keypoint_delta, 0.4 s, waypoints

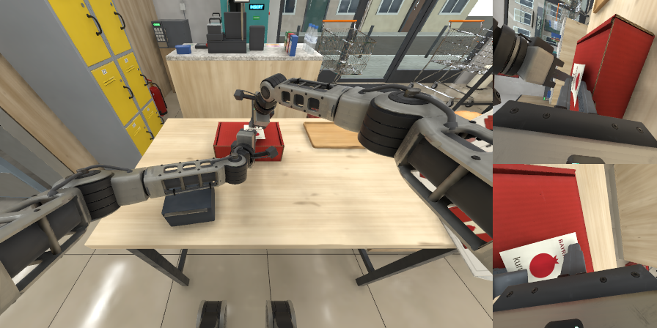R 22 345 567, -26 83 49, 0 -51 86, 0. L 25 341 478, 26 20 94, 0 98 -21, 14. Base. Head 0 45. Camera 438, 0 71 71, 100 0 0

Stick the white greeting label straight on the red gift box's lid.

R501506501500503494500498502 L470500478501500499501500499 B500500500
